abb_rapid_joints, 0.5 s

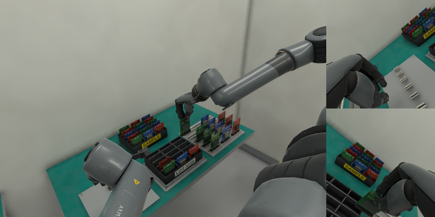R joints 86 37 -93 102 45 -59 87, 601 73 176, 5 2 -100, 97 25 5, 0, tips 17 41 123, 24 53 124, 6 54 124, -13 42 57. L joints -50 82 25 137 36 -49 62, 435 418 177, 7 2 -100, -97 -24 -8, 10, tips 16 -34 123, 25 -60 124, 6 -60 124, -13 -40 67. Torso joints 690. Camera 1 404 643, 79 -32 -52, -42 -90 -9
T_ROB_R: MoveAbsJ [86.0,37.4,-93.3,101.8,44.7,-59.0,86.6], vmax, fine, tool0;
T_ROB_R: g_MoveTo 0.0;
T_ROB_R: Set_thumb [16.6,40.6,122.9];
T_ROB_R: Set_index [24.1,53.3,124.2];
T_ROB_R: Set_middle [5.6,53.8,123.5];
T_ROB_R: Set_ring [-13.5,41.8,57.1];
T_ROB_L: MoveAbsJ [-50.4,81.9,24.8,136.5,35.8,-48.5,62.4], vmax, fine, tool0;
T_ROB_L: g_MoveTo 9.5;
T_ROB_L: Set_thumb [16.2,-33.8,123.5];
T_ROB_L: Set_index [24.7,-59.9,124.2];
T_ROB_L: Set_middle [5.6,-59.8,124.2];
T_ROB_L: Set_ring [-13.1,-40.2,66.6];
Set_torso [690.4];

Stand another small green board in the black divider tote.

T_ROB_R: MoveAbsJ [87.0,26.4,-94.4,101.1,43.2,-64.6,94.3], vmax, fine, tool0;
T_ROB_R: Set_thumb [18.9,56.9,116.5];
T_ROB_R: Set_index [23.1,44.6,120.8];
T_ROB_R: Set_middle [5.6,46.9,120.1];
T_ROB_R: Set_ring [-13.4,42.3,56.5];
T_ROB_L: MoveAbsJ [-50.3,82.0,24.8,136.6,35.8,-48.7,62.6], vmax, fine, tool0;
T_ROB_L: g_MoveTo 9.0;
T_ROB_L: Set_thumb [16.3,-33.8,123.5];
T_ROB_L: Set_index [24.6,-60.0,124.2];
T_ROB_L: Set_middle [5.6,-59.5,124.2];
T_ROB_L: Set_ring [-13.3,-40.2,66.7];
